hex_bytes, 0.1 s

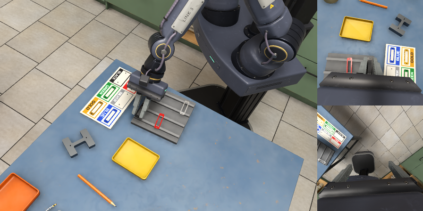R -13 524 901, 0 100 0, -32 0 95, 110. L 21 760 489, -22 87 -45, -90 0 43, 16. Camera 811, 9 82 56, 99 -11 0

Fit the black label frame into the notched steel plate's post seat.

8008008008008008000008CA88A8637BB802881E2F
